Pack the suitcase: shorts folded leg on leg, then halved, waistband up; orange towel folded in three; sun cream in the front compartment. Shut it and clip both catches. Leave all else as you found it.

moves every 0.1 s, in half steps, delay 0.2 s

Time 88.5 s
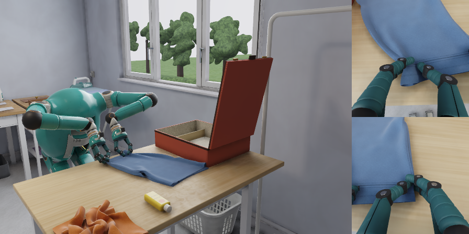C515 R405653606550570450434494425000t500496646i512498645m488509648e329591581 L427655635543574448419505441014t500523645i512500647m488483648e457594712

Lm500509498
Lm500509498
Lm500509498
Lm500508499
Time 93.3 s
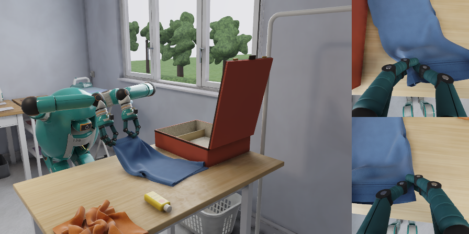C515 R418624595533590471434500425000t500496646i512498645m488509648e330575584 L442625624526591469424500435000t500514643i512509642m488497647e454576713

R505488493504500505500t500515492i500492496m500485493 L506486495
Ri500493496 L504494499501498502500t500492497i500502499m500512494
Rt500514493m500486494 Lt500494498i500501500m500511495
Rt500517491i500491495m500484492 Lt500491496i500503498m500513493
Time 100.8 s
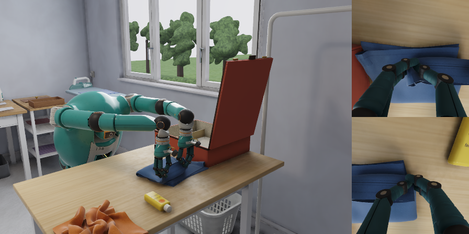C515 R483646546501600498436499424000t500496645i512498645m488509648e411591567 L507647573498600502429500429000t500514643i512509642m488498647e480591641

R498498497t500483500i500521501m500511498 L505498503t500507502i500475504m500483500
R499498496t500482501m500512499 L504498502499500498500t500508502i500476503m500483500
Ri500513501 L503498500i500484501m500487500
R500498500t500495500m500504500 L501498502i500492501m500495500
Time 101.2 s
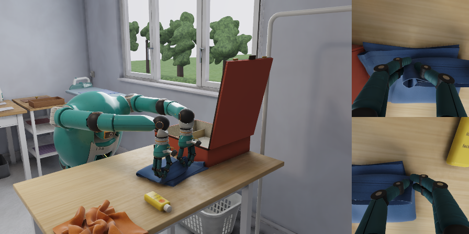C515 R483646545502600498435500424016t500483645i512514646m488517646e410591566 L508646574500600501429500430017t500519645i512487646m488484647e481591643

R499498498499500498500t500499500m500501500 L501498502t500501500m500499500
L501498502497500500500
R499500498 L500500500
L500500500500500500500
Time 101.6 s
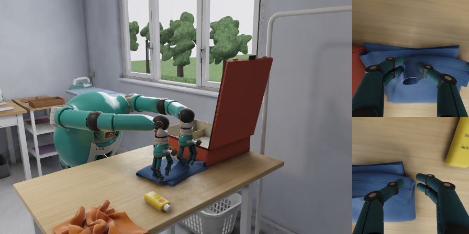C515 R483645544503600498436500424025t500478646i512520646m488521646e409590565 L508646574500600500429500430026t500522645i512479647m488479646e483590644

hold
hold
hold
R502494499 L503494500499500498500
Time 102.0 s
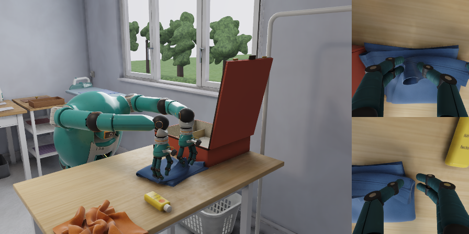C515 R483645544503600498436500424025t500478646i512520646m488521646e409590565 L508646574500600500429500430026t500522645i512479647m488479646e483590644

R502488496499500498500 L504486499
R503478498496500495500 L506478498498500497500
R502474496495500494500 L505474496496500495500
R503470495495500494500 L506472498493500495500
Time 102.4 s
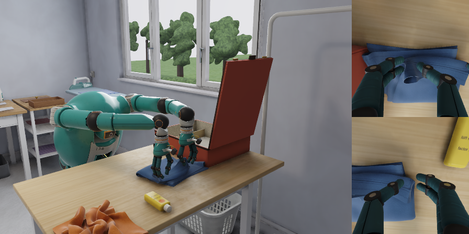C515 R483643544505600497435500424025t500478646i512520646m488521646e408589565 L509643573501600499429500430026t500522645i512479647m488479646e483589645

R503470495493500495500 L509472498493500495500
R503474495495500497500 L509474498496500495500
R502480496498500497500 L505478496496500495500
R502484496498500497500 L503484498
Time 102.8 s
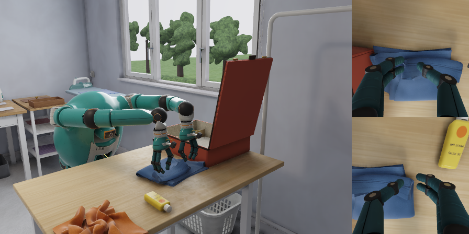C515 R484637543508599492436500424025t500478646i512520646m488521646e406585563 L511637573505600495429500430026t500522645i512479647m488479646e485586647

R500488497498500497500 L503488500499500498500
R500494497 L502492499499500498500
R500498500
L500500500
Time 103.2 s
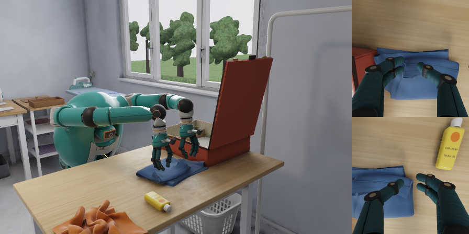C515 R484634542510599491435500424025t500478646i512520646m488521646e405584562 L512634572507599493429500430026t500522645i512479647m488479646e485584647

hold
hold
R495500504498494501500t500496500i500505500m500504500 L498502507500506500500t500504500i500496500m500496500
R491500507500488503500t500493500i500508500m500507500 L496502514502512499500t500507500i500493500m500493500
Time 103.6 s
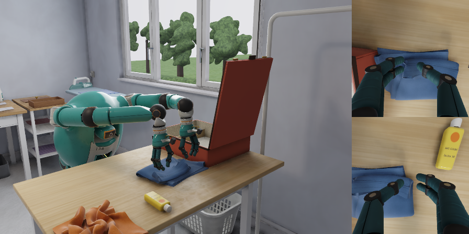C515 R484634542510599491435500424025t500478646i512520646m488521646e405584562 L512634572508599493429500430026t500522645i512479647m488479646e485584648

R486500511498480504500m500507500 L495500522504518499500
R481500515499474506500 L493500526504524499500
R480500516499472506500 L491500530504526499500
R480500516499472506500 L492500532504526499500
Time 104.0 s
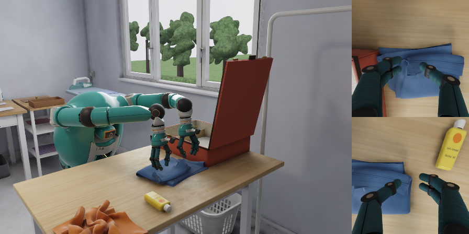C515 R480634545509599492449497414039t500471646i512528647m488528646e402583560 L510634578508600494419503442039t500529645i512473647m488473646e490584653

R478500517498470507500 L491500530506524498500
R478500517498470507500 L488502530506524498500
R481500518499472506500 L488502530504526499500
R481500518499472506500 L490500529506526501500
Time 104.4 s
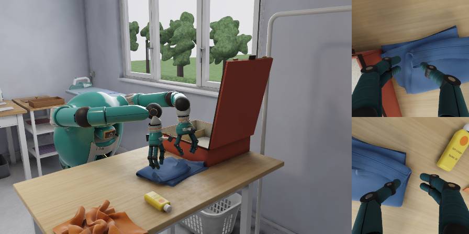C515 R476634548506599491468494406040t500471646i512528647m488528646e399583556 L508634584509600496410506456039t500529645i512472647m488472646e495583660

R482502519498472507500 L487500528507526499500
R481502521498472507500 L484500528506526498500
R479500519499472506500 L486500527504526499500
R481500521499472506500 L486500527504526499500
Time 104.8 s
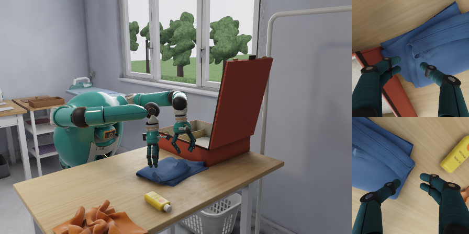C515 R472634553504599491489491401040t500471646i512528647m488528646e396582554 L505634590509600498403509476039t500529645i512472647m488472646e498582666

R483502521499472506500 L483502526504526499500
R482500519498472504500 L483502526504524499500
R481500521497472502500 L480502526503524498500
R480502523497470502500 L479502525502526496500
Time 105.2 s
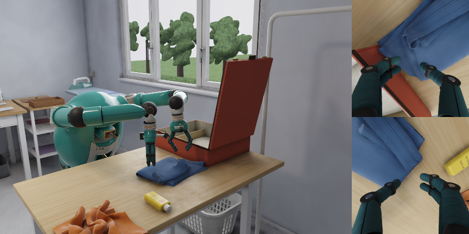C515 R467634557503599490514489402040t500471646i512528647m488528646e393582553 L501635597510599499401510497039t500529645i512472647m488472646e500582671

R480504523497470500500 L479502525500524497500
R480506523499472498500e477496487 L477504523500524497500
R482506522499472498500e481494489 L479508525499524496500e507494525
R483508524496472498500 L479510525499524496500
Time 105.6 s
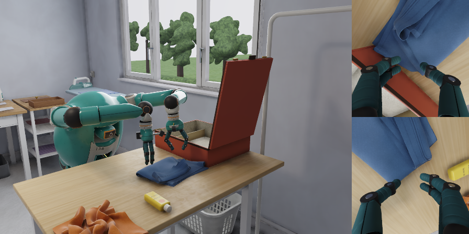C515 R464635562505599488533487406040t500471646i512528647m488528646e389581550 L497635602513599497402513514039t500529645i512472647m488472646e503582677

R481510525496472498500 L479510525499526498500
R481512525497470500500 L477512526499526498500
R481510525499470498500 L477512526499524496500
R481512525498472497500 L478514527499524496500
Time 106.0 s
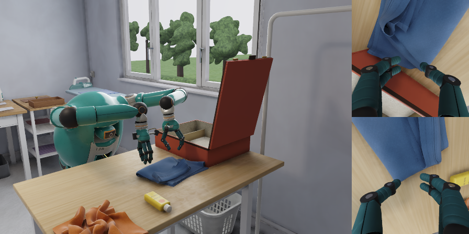C515 R459637568510599487555484418040t500471646i512528647m488528646e385581548 L492638608515599493408517535039t500529645i512472647m488472646e504582683

R481512525496472498500 L478514527500524497500
R483512524497472500500 L479514525500524497500
R486512524499474498500 L480514523500522497500
R486512521499478498500 L483514521499520498500
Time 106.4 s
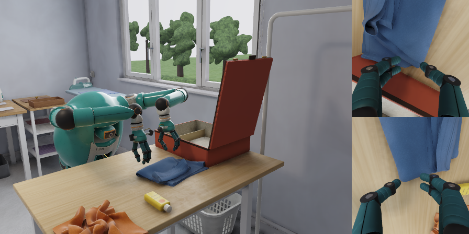C515 R456640573514598487571481432040t500471646i512528647m488528646e382582546 L487641613516598490416519551039t500529645i512472647m488472646e506582688

R490508516499484498500 L487510516499514498500
R493506511499488498500 L490506510499510498500
hold
L498500501
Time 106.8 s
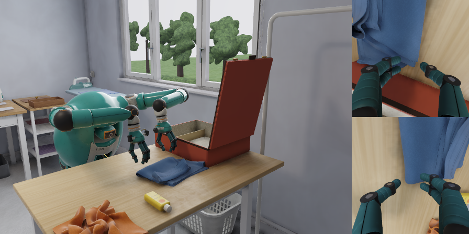C515 R454641576517598487577479440040t500471646i512528647m488528646e381583545 L484643616517598487422521559039t500529645i512472647m488472646e507583692

R500500500
hold
L500502500
R502504499 L500506497
R505510496 L501510494
R506516495 L502516493
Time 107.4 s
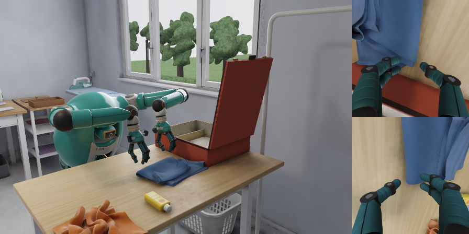C515 R454642577517598487578479441040t500471646i512528647m488528646e381583545 L484643617516598487422521559039t500529645i512472647m488472646e507584692

R508520494 L501522492
R508524494 L501526492503500500500
R506524495 L502524493
R505524496 L501524494
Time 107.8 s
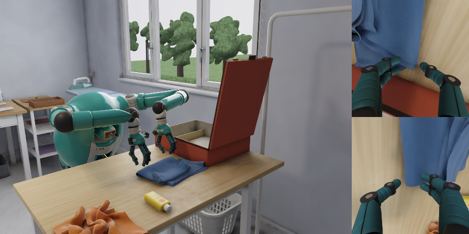C515 R455646575517598487578479441040t500471646i512528647m488528646e381586545 L484648615516598488422520559039t500529645i512472647m488472646e507586690

R503524498 L499522496
R502522499 L500520497
R503518500 L500518497e499502496
R503514500 L499514498
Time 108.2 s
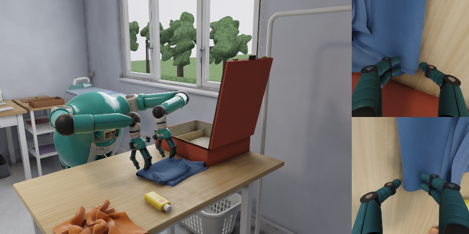C515 R456651575517598487578479441040t500471646i512528647m488528646e382589545 L484652614516598488422520559039t500529645i512472647m488472646e507589688

R500512500 L500508500
hold
hold
L500500500
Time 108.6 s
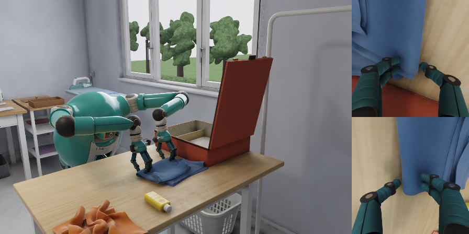C515 R456654575517598487578479441040t500471646i512528646m488528646e382590545 L484655614516598488422520559039t500529645i512472647m488472646e507589688

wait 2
R502502499 L500502500
R502504499 L502504499
L502506499
R500504500 L502506499
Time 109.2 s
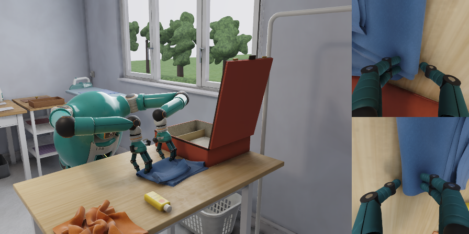C515 R456654575517598487578479441040t500471646i512528646m488528646e383590545 L484655613516598488422520559039t500529645i512472647m488472646e507589688

L502506499
R500504500501500502500m500500501 L500506500
L500508500
R502504499
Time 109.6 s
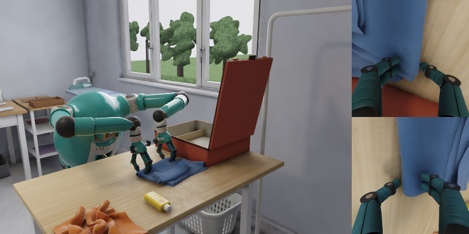C515 R456654575516598488578479441040t500471646i512528646m488528647e383590545 L484656613516598488422520559039t500528645i512472647m488472646e507589688

R502504499 L502506499i500499500
Lt500501501
R500504500 Lt500502501
hold
Ri500501501
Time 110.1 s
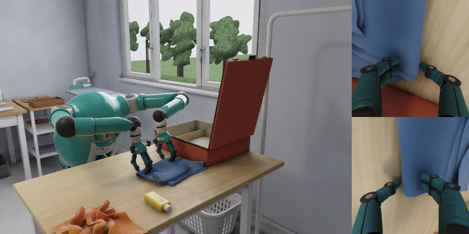C515 R456655575516598488578479441040t500471645i512528647m488528647e383590545 L484656613516598488422520559039t500528645i512472647m488472646e507590688

hold
Rm500500499
Rt500504500i500495500m500495500 Lt500497501i500504500m500504500
R502502499t500505500i500494500m500494500 L502506499501500502500t500496500i500505500m500505500
R503502498t500505500i500494500m500495500 L503506498502500503500t500495500i500505500
Rt500505500i500494500m500494500 L505504496502500503500t500495500i500505500m500505500
R502504499t500505500i500493500m500494500 L503504498502500503500t500495500i500505500m500505500
Rt500505500i500493499m500494500 L502504499t500495500i500506500m500505500
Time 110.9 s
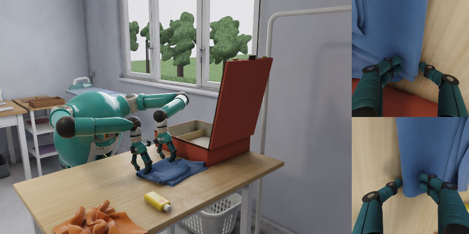C515 R457655574516598488578479441030t500476646i512523647m488524647e383591545 L485656613514598490422517560030t500524645i512476647m488477647e507590687

Rt500505500i500493499m500493499 L502504499501500502500t500495500i500506500m500505500
R502504499t500506500i500493499m500493499 Lt500494500i500506500m500505500
Rt500506499i500493499m500493499 Lt500494500i500507500m500506500
Rt500507499i500493499m500493499 L502506499t500499499i500507499m500506499
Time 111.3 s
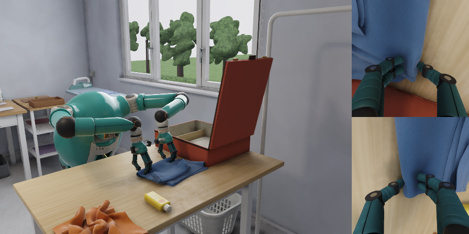C515 R457655574517598488578479441023t500480646i512520647m488521647e383591545 L485656613513599490421516560024t500521646i512479647m488480647e507590687

R500504497t500502499i500493499m500498499 Li500508499m500507499
Ri500493499 L503506500i500508499m500507499
R502504499t500507498i500494498m500494498 L503504500i500504499
Rt500518493i500487495m500486496 Lt500499500i500502499m500506500
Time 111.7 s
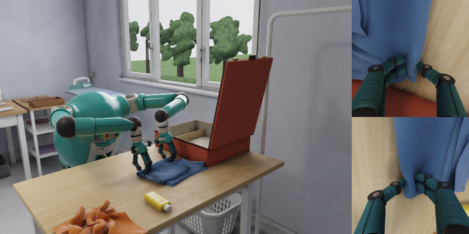C515 R457655574517598488578479441019t500481646i512516648m488519647e383591545 L486656612513599490421516560020t500522646i512484648m488485647e507590687

R502504499t500527487i500479491m500479492 Lm500506500
Rt500527485i500478490m500478491 L500506500m500507499
R499506498i500479490 Lm500508499
Lt500493498i500505499m500507497
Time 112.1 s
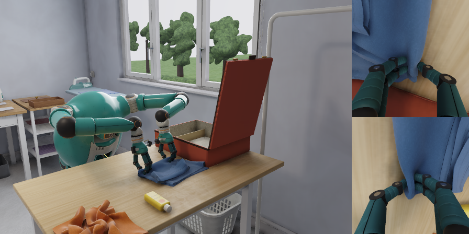C515 R458655574517598488578479441006t500490643i512513646m488513645e383591545 L486656612513599490421516560019t500523646i512485647m488488648e507590687

Lt500482493i500513495m500515493
Lt500472487i500520491m500522488
Lt500473486i500520490m500522488
Lt500477488
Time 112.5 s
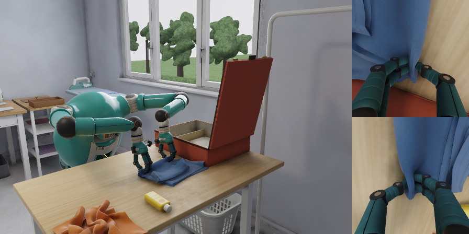C515 R458655574517598488578479441006t500490643i512512646m488513645e383591545 L486656612513599490421516560005t500514643i512490645m488493646e507590687

Lt500478489i500518492m500521490
R499504498 L501506502
R498496497498500501500 L500498500500500500500
R496486495497500500500 L500488500498500497500
R498474494498498497500 L499474498496498495500
R498462494498498497500 L498462494495498494500
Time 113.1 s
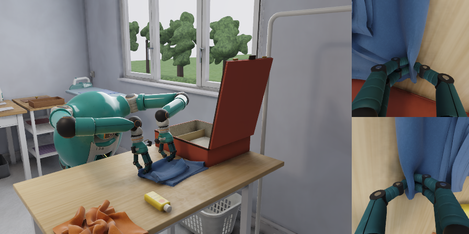C515 R458654573517598487578479441005t500490643i512512646m488513645e383590545 L486655612513599490422517560005t500514643i512491645m488493646e507589687

R498458491498500497500 L499458493495498491500
R501458492496498495500 L499458493495498491500
R502460493495498494500 L502458493494498492500
R502460493495500494500 L502460493494500492500
